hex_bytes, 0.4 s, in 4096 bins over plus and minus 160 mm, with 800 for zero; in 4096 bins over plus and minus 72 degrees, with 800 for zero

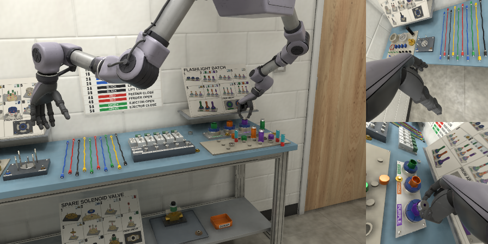R 337 448 1631, 0 100 -1, -95 0 31, 13, tips 14 26 124, 22 63 125, 5 45 63, -12 43 56, -28 40 51. L -431 260 963, 32 93 -19, 78 -37 -51, 96, tips 15 12 123, 26 -105 124, 5 -106 125, -16 -106 122, -40 -102 103. Base. Camera 1402, -1 28 96, 100 3 0

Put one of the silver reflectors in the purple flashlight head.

8017FE865800800800FFF800800800800800800800800800800800800800800800800800800800800800000800800800800800800800800800800800800800800800800800800
